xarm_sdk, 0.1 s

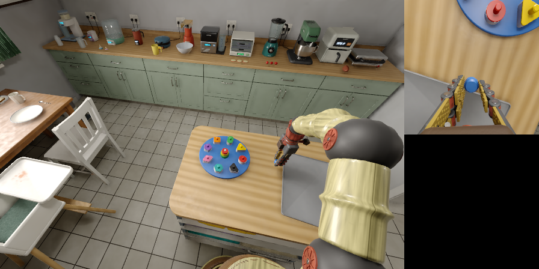R 668 -15 125, 0 -1 -100, 93 37 0, 30. Base. Camera 54 217 916, 62 22 -75, 33 -94 0
arm.set_servo_cartesian([667.8, -15.4, 125.3, -179.9, 0.5, 111.5])
arm.set_gripper_position(191)
base.move(0.0, 0.0, 0.0)

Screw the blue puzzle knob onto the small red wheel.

arm.set_servo_cartesian([668.8, 43.1, 125.6, -180.4, 0.1, 126.0])
arm.set_gripper_position(129)
base.move(0.1, 0.3, 0.0)
